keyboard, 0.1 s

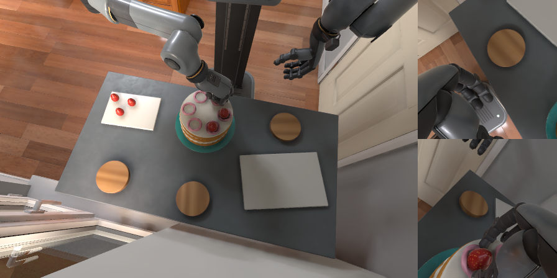R 31 609 354, 0 100 0, 96 0 -28, 19, tips 16 20 124, 25 66 125, 6 45 65, -13 42 58. L 232 547 423, -74 67 7, -67 -74 6, 51, tips 17 -13 123, 27 -80 124, 6 -81 124, -16 -80 121. Base. Camera 1614, 0 95 33, 100 0 0

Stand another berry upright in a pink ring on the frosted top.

R> a1 r9 s1 z13 thumb -1 -5 0 index 0 9 0 middle 0 -1 3 ring 0 -1 4
